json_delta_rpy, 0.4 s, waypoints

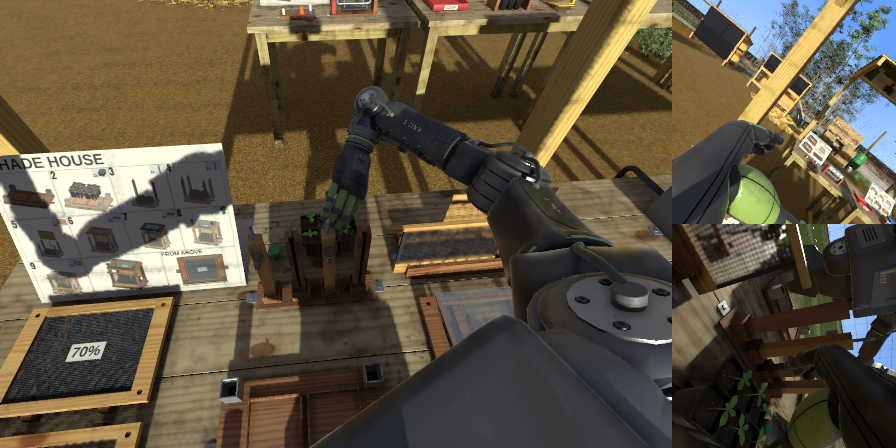R 469 -256 118, 15 55 -82, -92 39 9, 96, tips 15 -12 123, 21 106 124, 4 106 125, -13 107 122, -28 104 102. L 492 308 521, 36 -92 -14, -93 -33 -17, 96, tips 15 12 123, 21 -106 124, 4 -106 125, -13 -107 122, -28 -104 102. Base. Head -31 51. Camera 90 -38 606, 54 -32 -77, -51 -86 0

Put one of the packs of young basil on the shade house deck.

{"right": {"position": {"x": 8.3, "y": 9.5, "z": -66.8}, "rotation": {"roll": 0.4, "pitch": -0.1, "yaw": -0.5}}, "left": {"position": {"x": 0.0, "y": 0.2, "z": -0.1}, "rotation": {"roll": 0.0, "pitch": -0.1, "yaw": 0.0}}, "base": {"forward": 0.1, "left": 0.1, "turn_left": 0.0}, "head": {"pan": 0.1, "tilt": 0.0}}
